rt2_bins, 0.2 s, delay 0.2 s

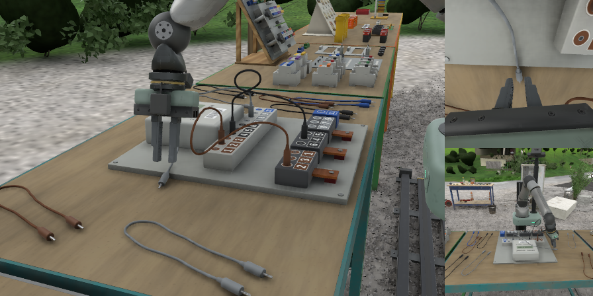R 593 196 852, -4 27 -96, -99 -13 0, 19. Base. Camera 205 916 1170, 33 -88 -35, -94 -35 -1

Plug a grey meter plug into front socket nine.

0 128 128 123 132 129 126 216 128 128 128
